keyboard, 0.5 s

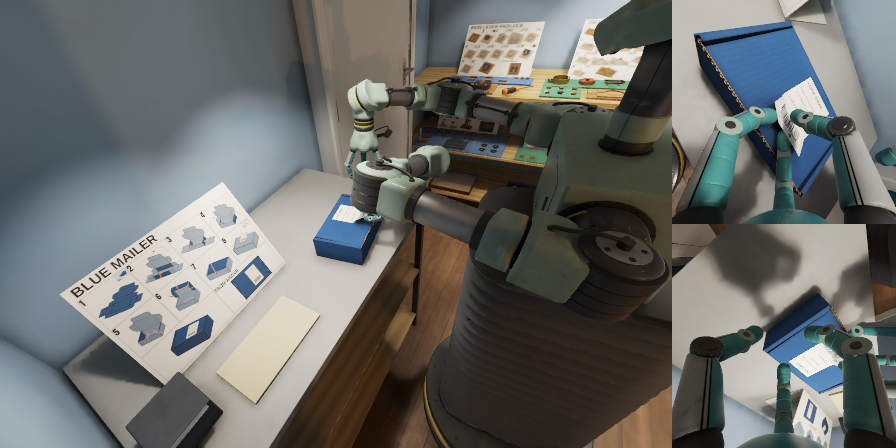R 21 529 860, -8 100 -6, -4 -6 -100, 55, tips 0 -36 147, 30 17 147, -31 18 147. L 18 581 718, -75 66 2, -63 -73 28, 21, tips 0 17 147, 16 -9 147, -18 -11 147. Base. Camera 677, -9 65 76, 99 13 0

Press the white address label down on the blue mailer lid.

R> a2 f1 s4 L> d26 r31 s25 i1 l1 x3 index -1 0 0 middle 4 2 0
